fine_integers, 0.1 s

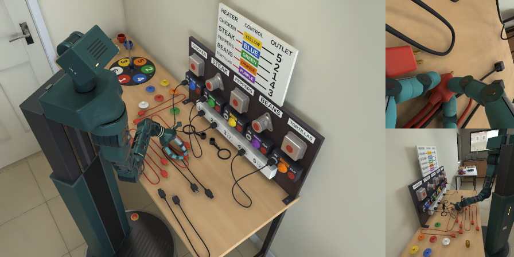R 186 358 24, 84 -15 -53, 11 -90 43, 17, tips 0 -22 152, 6 3 152, -18 11 152. Base. Camera 603 -570 1308, -25 63 -73, 92 38 1
18649,35776,2371,24488,4357,12982,1665,0,-2234,15200,553,319,15173,-1831,1057,15221,0,0,0

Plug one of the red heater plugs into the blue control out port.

18643,35781,2559,24533,4361,12927,0,0,-124,14150,-1928,-1112,13114,876,-489,13540,-5,0,1
